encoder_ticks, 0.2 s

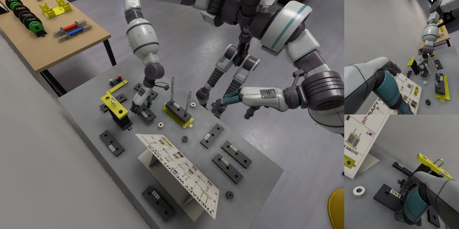R joints 135 40 -133 115 42 -55 101, 726 -157 60, 2 -1 -100, 100 -7 2, 50, tips 21 21 153, 31 91 154, 6 91 155. L joints 68 68 -13 124 98 -69 -6, 599 262 385, 18 -24 -95, -59 75 -30, 119, tips 21 14 152, 30 -130 154, 6 -130 154. Torso joints 435. Base. Camera 985 303 881, -38 -33 -87, -70 72 3
3581,2507,537,3359,2530,1424,3200,50,21,21,153,31,91,154,6,91,155,2822,2819,1899,3460,3166,1260,1979,119,21,14,152,30,-130,154,6,-130,154,435,0,0,2048

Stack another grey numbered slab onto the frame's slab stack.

3589,2514,536,3363,2535,1432,3185,35,25,59,143,29,68,148,6,79,151,2821,2820,1900,3462,3166,1260,1980,119,21,14,152,30,-130,154,6,-130,154,435,0,0,2048
